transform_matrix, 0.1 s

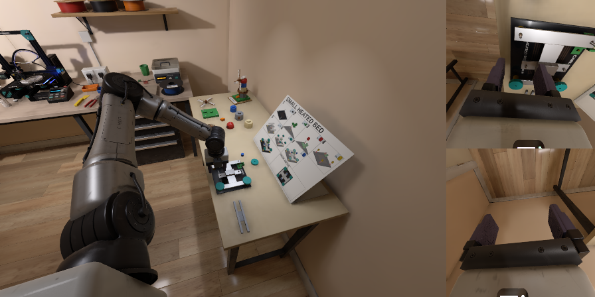R 351 -121 938, 0 0 -100, -1 100 0, 94. L 298 543 867, 0 0 -100, 99 -13 0, 54. Base. Head 73 45. Camera 184 78 1461, 21 68 -70, 96 -29 0
right matrix: -1.000 -0.010 0.002 0.351 -0.010 1.000 -0.003 -0.121 -0.002 -0.003 -1.000 0.938; gripper: 0.094
left matrix: 0.132 0.991 0.003 0.298 0.991 -0.132 0.001 0.543 0.001 0.003 -1.000 0.867; gripper: 0.054
base: 0.000 0.000 0.000
head: 1.272 0.780

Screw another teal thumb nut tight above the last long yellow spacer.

right matrix: -1.000 -0.010 0.002 0.351 -0.010 1.000 -0.004 -0.121 -0.002 -0.004 -1.000 0.937
left matrix: -0.222 0.975 0.002 0.302 0.975 0.222 0.001 0.568 0.001 0.003 -1.000 0.867
